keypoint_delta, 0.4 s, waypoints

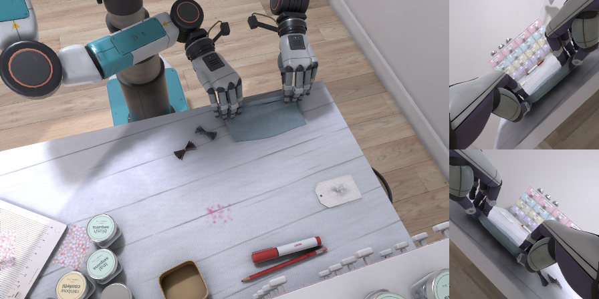R 52 629 446, 27 86 -43, 46 -51 -73, 0, tips 16 40 122, 22 53 120, 4 51 124, -13 48 119, -28 50 106. L 178 630 492, 5 86 -50, -9 51 86, 0, tips 17 -46 119, 22 -60 122, 4 -57 122, -12 -54 120, -28 -56 107. Camera 1405, 4 88 48, 100 -5 0

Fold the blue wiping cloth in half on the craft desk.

R501470485515485479514481482t502518492i499490496m501493497r500500500l500501500 L507469487503485474503481477t501491495i499510497m500503499r500500500l500499500
